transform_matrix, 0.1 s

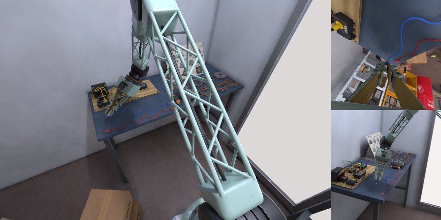R 816 185 99, -14 74 -66, -90 -37 -23, 10. Base. Camera 54 172 744, 65 -33 -68, -45 -89 0
matrix: 0.414 -0.900 -0.140 0.816 -0.559 -0.372 0.741 0.185 -0.719 -0.228 -0.657 0.099; gripper: 0.010
base: 0.000 0.000 0.000

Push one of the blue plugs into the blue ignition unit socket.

matrix: 0.538 -0.832 -0.134 0.835 -0.582 -0.481 0.656 0.175 -0.610 -0.275 -0.743 0.116; gripper: 0.000
